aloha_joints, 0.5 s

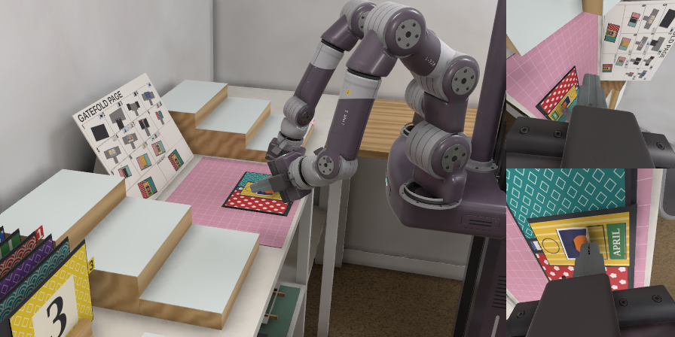R joints -25 25 30 100 -25 14 140, 441 -36 33, 23 -1 -97, -97 3 -23, 0. L joints 33 2 41 124 -66 -54 104, 433 234 156, 78 -37 -50, 45 -22 87, 0. Torso joints 701. Base. Camera 189 1340 713, 21 -89 -41, -97 -23 2
[0.574, 0.038, 0.707, 2.168, -1.150, -0.939, 1.809, 0.00, -0.439, 0.428, 0.521, 1.752, -0.436, 0.251, 2.451, 0.00, 0.701, 0.000, 0.000, 0.000]

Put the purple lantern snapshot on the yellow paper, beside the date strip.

[0.574, 0.038, 0.707, 2.168, -1.150, -0.939, 1.809, 0.00, -0.440, 0.427, 0.524, 1.749, -0.440, 0.255, 2.464, 0.13, 0.701, 0.000, 0.000, 0.000]
